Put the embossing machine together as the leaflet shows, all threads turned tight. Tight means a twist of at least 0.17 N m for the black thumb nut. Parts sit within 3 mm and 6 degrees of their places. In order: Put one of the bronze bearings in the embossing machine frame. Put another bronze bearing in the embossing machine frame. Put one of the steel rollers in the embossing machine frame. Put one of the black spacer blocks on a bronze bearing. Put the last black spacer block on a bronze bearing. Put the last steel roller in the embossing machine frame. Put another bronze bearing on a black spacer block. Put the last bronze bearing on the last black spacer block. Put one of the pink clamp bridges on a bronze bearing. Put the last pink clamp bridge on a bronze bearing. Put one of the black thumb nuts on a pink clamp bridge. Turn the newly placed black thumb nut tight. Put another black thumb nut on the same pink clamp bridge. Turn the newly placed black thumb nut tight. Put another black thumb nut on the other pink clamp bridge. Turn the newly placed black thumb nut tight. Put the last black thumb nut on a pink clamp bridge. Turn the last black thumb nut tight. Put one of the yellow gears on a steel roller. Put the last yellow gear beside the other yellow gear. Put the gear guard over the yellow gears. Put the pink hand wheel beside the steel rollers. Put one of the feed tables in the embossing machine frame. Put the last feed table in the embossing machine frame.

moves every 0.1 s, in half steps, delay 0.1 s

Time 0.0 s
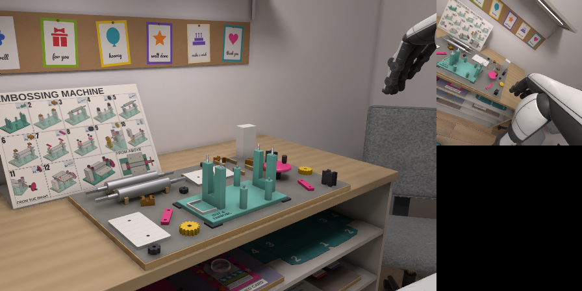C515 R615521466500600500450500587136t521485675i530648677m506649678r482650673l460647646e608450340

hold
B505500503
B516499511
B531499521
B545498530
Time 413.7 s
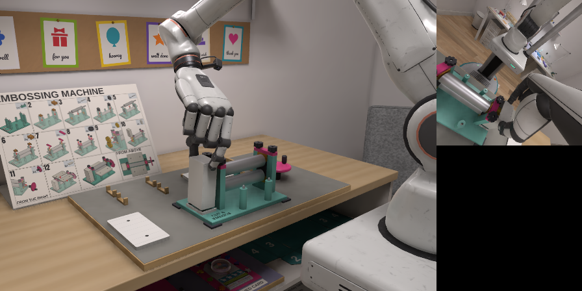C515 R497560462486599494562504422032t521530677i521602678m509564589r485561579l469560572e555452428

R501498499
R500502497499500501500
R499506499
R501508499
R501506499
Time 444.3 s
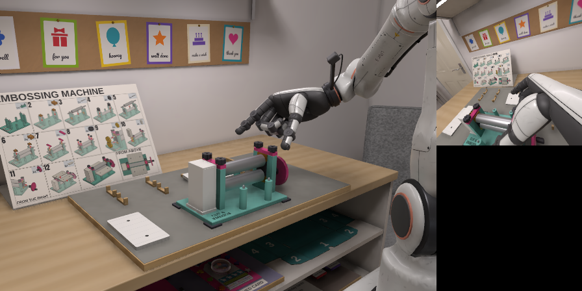C515 R530555492442567453436498577098t521484675i521647677m508561606r486557594l470556584e593473405

R408492425517502481500
R410494426516500482500
R414496430516500482500
R418496435514502483500
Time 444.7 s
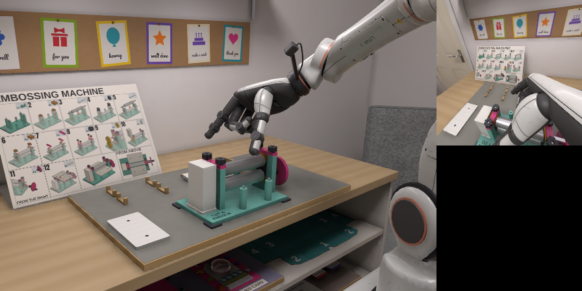C515 R510554476454580463436499577098t521484675i521647677m508561606r486557594l470556584e597473385

R425496439513502485500
R435498446513500488500
R440498452512500489500
R446500458510500490500
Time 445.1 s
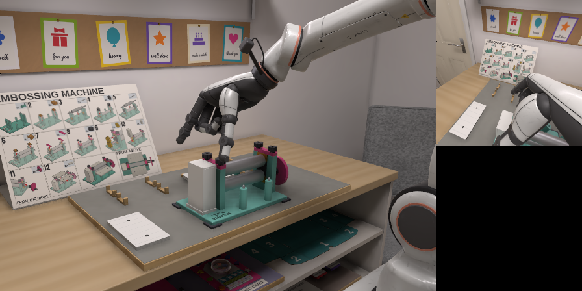C515 R494554463464589472436499577098t521484675i521647677m508561606r486557594l470556584e605475381

R446500458510500490500
R449502458509500489500
R450504459507500490500
R449508458507500490500
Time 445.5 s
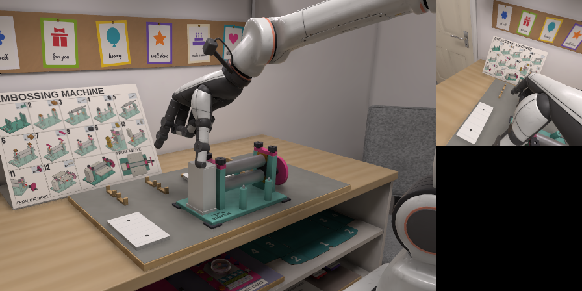C515 R482554454473594479436498577099t521484675i521647677m508561606r486557594l470556584e607474386

R442514454512502489500
R439522451513502488500
R442546454513500485500
R449570458513500482500
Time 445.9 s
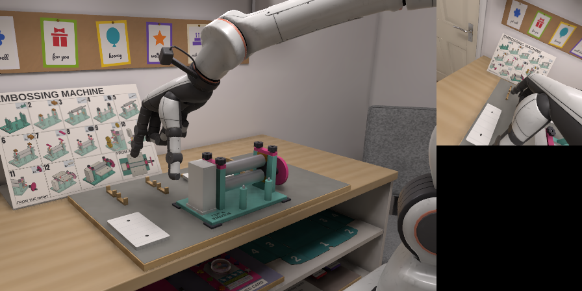C515 R470557444482597488437498577099t521484675i521647677m508561606r486557594l470556584e600473393

R468588472513500482500
R487592490513500485500
R500580500510500490500
R503558500506500494500
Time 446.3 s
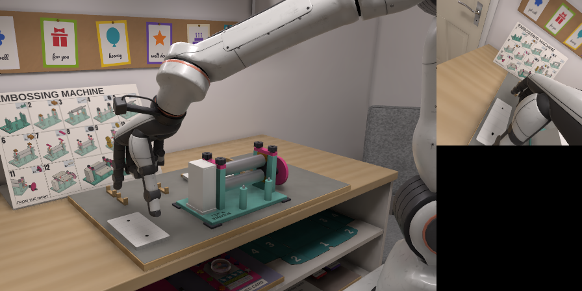C515 R463576439496600498436499577099t521484675i521647677m508561606r486557594l470556584e585473398

R503528500
hold
hold
hold
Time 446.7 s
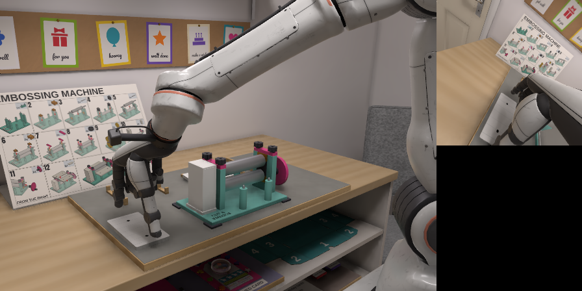C515 R463584439499600500436499577099t521484675i521647677m508561606r486557594l470556584e580474398

hold
R504498502
R506500503
hold
R501498501
hold
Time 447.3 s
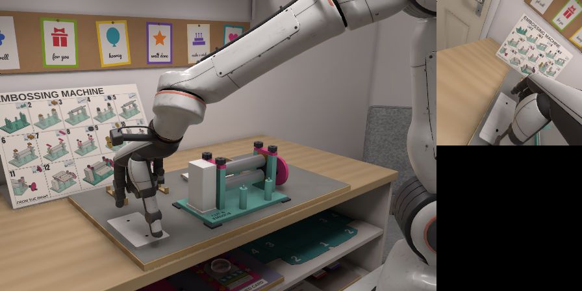C515 R463584439498600500436499577099t521484675i521647677m508561606r486557594l470556584e580474398

hold
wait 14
R503514500501500499500
R503528500
R503530500
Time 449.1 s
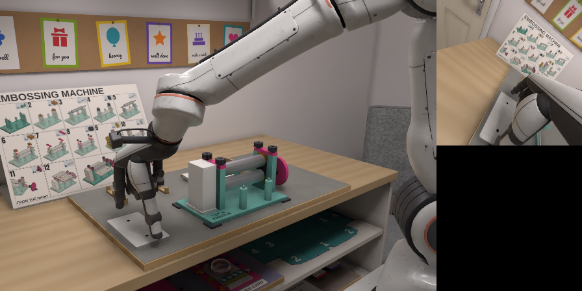C515 R463586439499600501436499577099t521484675i521647677m508561606r486557594l470556584e579474398

R503522500
hold
R503502500
hold
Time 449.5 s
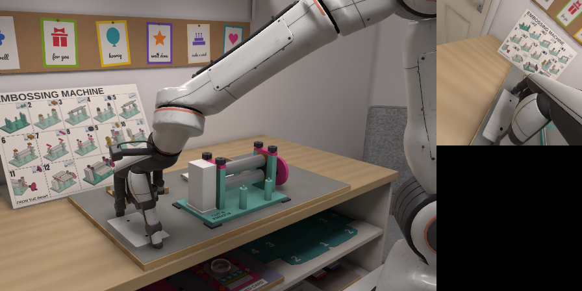C515 R463590439499600501436499577099t521484675i521647677m508561606r486557594l470556584e577474399

hold
R503500500t500506502i500498501
Rt500510501i500495501
hold
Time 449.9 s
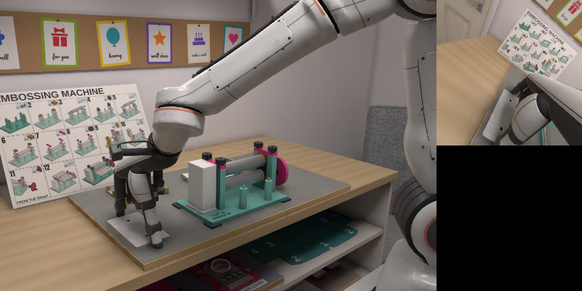C515 R463590439499600501436499577097t521485675i521646677m508561606r486557594l470556584e577474399

R503502500t500504501
R501504501t500506502i500492502m501500498r500500499l500500499
Rt500508503i500491503m501499495r500500496l501500496
Rt501510502i500490502
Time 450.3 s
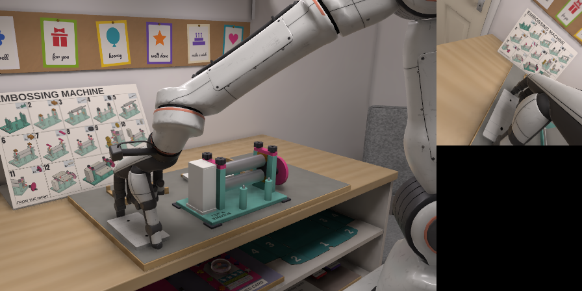C515 R463590439500600500436499577095t521487676i521644677m509561605r486557593l470556584e577474399

Rm500500495r500500496l501501496
Rt501510502m500500495r500500496l501501496
hold
Rm500500496r500501496l500501497
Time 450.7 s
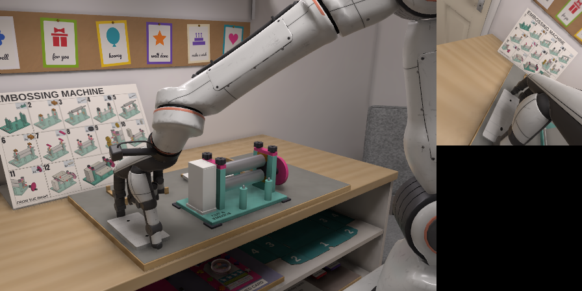C515 R463590439500600500436499577094t521487675i521643677m509561598r486557587l470557578e577474399

hold
Rm500501497r499501497l500501498
hold
R503488503501504501500m500502498r499502498
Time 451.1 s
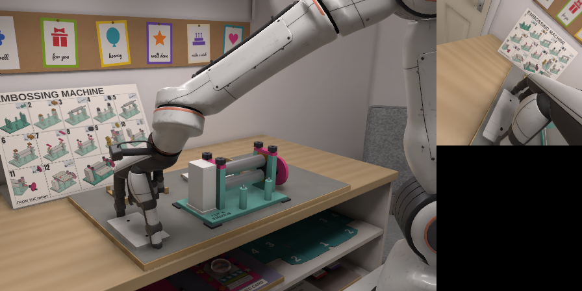C515 R463590439500600500436499577095t521487675i521643677m509561594r486558584l470558576e577474399

R500466508501508501500
R492452521503522503500
R486448538501540501500
R483452549500552500500
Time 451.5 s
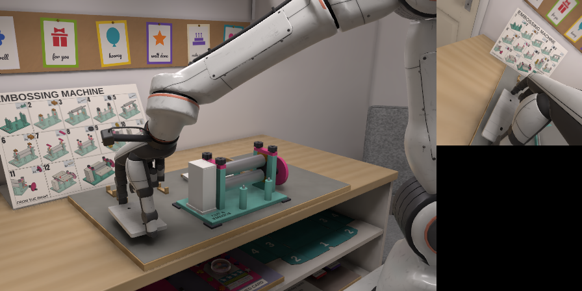C515 R462583442499600501447498585095t522487676i521644677m509563592r486559583l469558575e577474399

R480450555501556499500
R482452559501558499500
R487452562501560499500
R497456566501560499500
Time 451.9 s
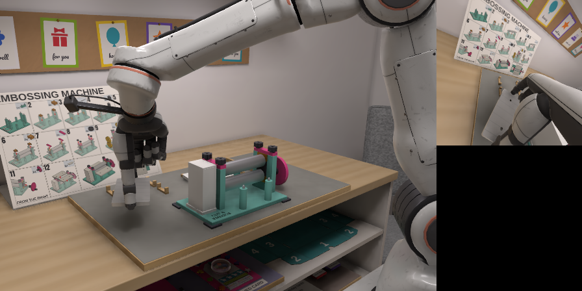C515 R458573454499600501487498599095t522487676i521644677m509563592r486559583l469558575e567477401

R506464569501558499500
R517472570501558499500
R527478571501558499500
R535484571500560500500
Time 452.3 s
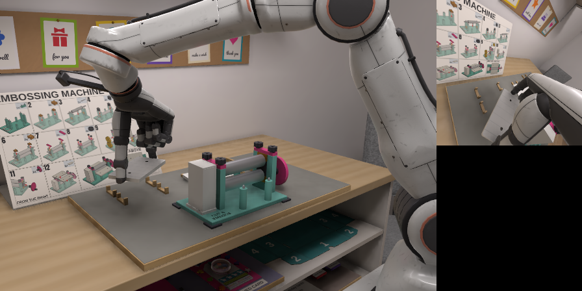C515 R460566469500600502532498595095t522487676i521644677m509563592r486559583l469558575e554483407

R541492569500560500500
R550496569500556497500t499509502
R555498569500552497500
R571500571501536499500
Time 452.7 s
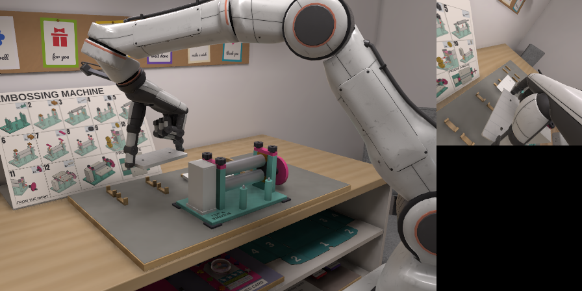C515 R469564485501600501569498572095t521487676i521644677m509563592r486559583l469558575e545490415

R586502570
R604502553
R613502531
R609504509
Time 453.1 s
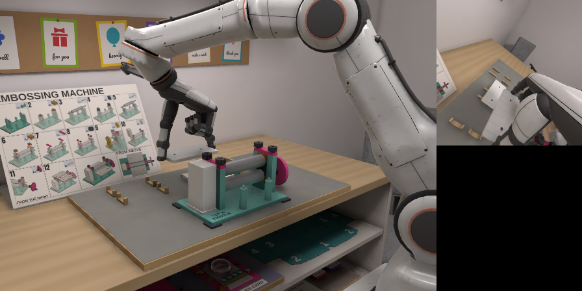C515 R488565498501600501576498565095t521487676i521643677m509563592r486559583l469558575e552487420

R602508496
R578518486
R549526478
R523520483
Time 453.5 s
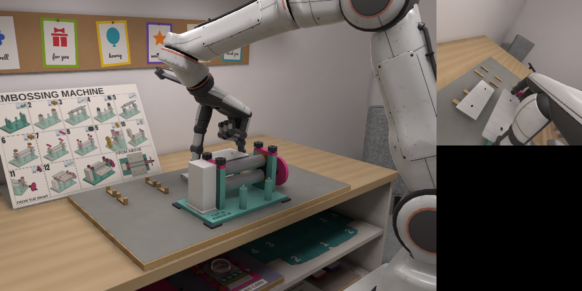C515 R507569497501600502576499565095t521487675i521644677m509563592r486559583l469558575e567479414

R509506492
hold
R501498499499502499500
hold
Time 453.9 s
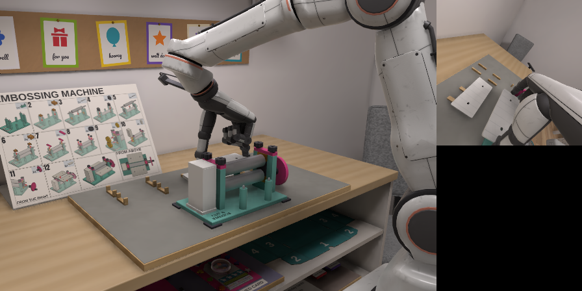C515 R509571495501600502576498565095t521487675i521644677m509563592r486559583l469558575e569478413

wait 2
R501498499
R502498496499498501500
R503500494
R506504494499500501500
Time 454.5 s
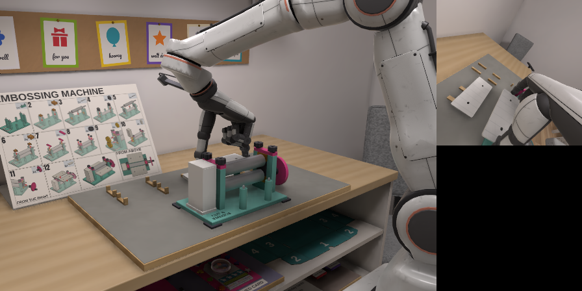C515 R509571495502600501576498565095t521487675i521644677m509563592r486559583l469558575e568478413

R506506494
R504506496
R503508497
R503510497
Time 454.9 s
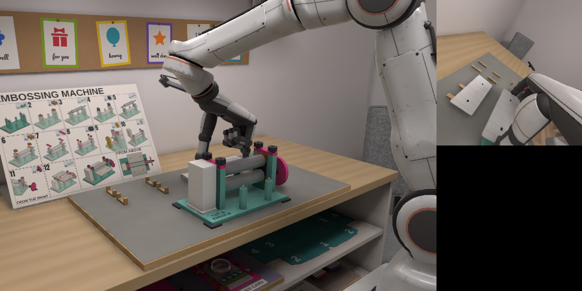C515 R509572494501600500576499565095t521487675i521644677m509563592r486559583l469558575e569478413

R504508499
R503508500
R503506500
hold
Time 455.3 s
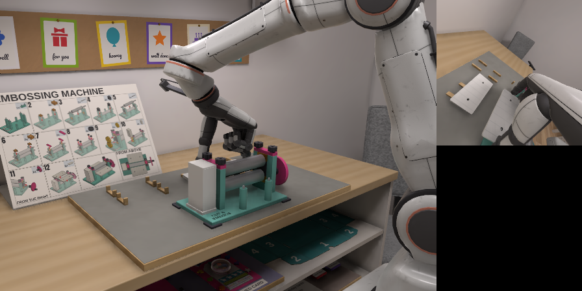C515 R509575493501600500576499565095t521487675i521644677m509563592r486559583l469558575e568478413

hold
Rt501509502i500492502
Rt500504501i500496501
Rt500499500i500501500l500500501
Rl500500501
Rt500498500i500502500l501500500
Rt500498500i500502500l501500500
Rt500497499i500503499
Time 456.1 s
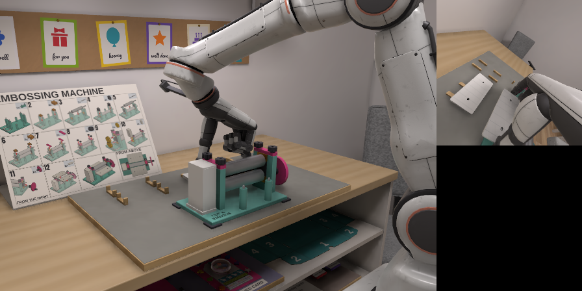C515 R510575493501600500576499565098t521485675i521646677m509563592r486559583l469558576e568478413

Ri500503499m500499506r500499503l500499502
Rt501500500m500499508
Rt501501501i501503499m500500509r501496505l501497505
Rt501502501m500500507r501497505l501498505
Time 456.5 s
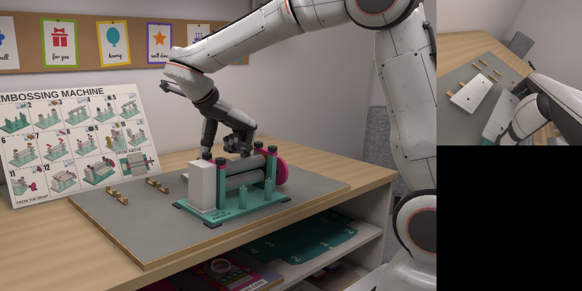C515 R510575493501600500576499565102t521482674i521648676m509562598r486558585l469557577e568478413

Ri500499500r500498505l501498504
Rl501500503
Rm500500501r500500502l501500502
Rr500501502l501501502
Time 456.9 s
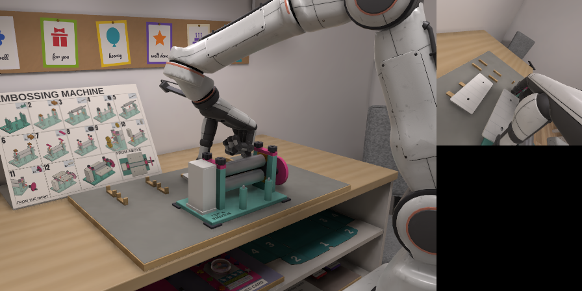C515 R510575493501600500576499565100t521484675i521648676m509562604r486556591l470555583e568478413

R500482503r500501502
R497460511
R488458537503498503500r500501501l500500501
R476472567504496504500
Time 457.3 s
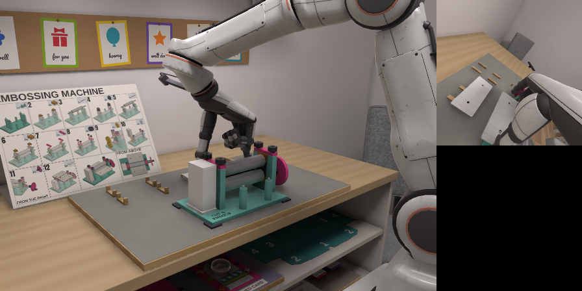C515 R509570496501600501576499565100t521484675i521648676m509562605r486557593l470556584e569478413

R469494586507496504500
R467512590508496506500
R470534579508496506500
R476556565508498506500m500500501
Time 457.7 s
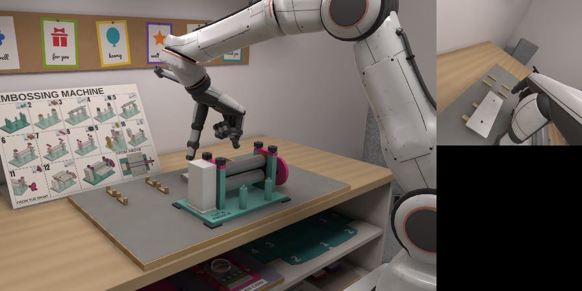C515 R501570514498600505574499567100t521484675i521648676m509562605r486557593l470555585e562482421

R484562544508498506500
R492552524
R497530508504498504500
R501512501
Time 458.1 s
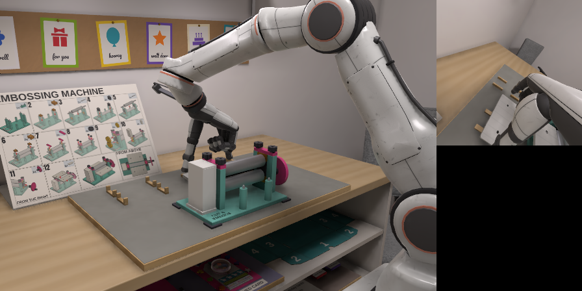C515 R498582523495600508573498568100t521484675i521648676m509562606r486557593l470555585e556488428

hold
hold
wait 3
R500498497
hold
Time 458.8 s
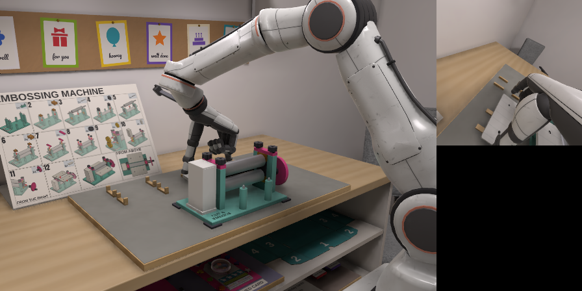C515 R498583523494599509573498568100t521484675i521648676m509562606r486557593l470555585e556487427

hold
hold
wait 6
R503516500
R503532500
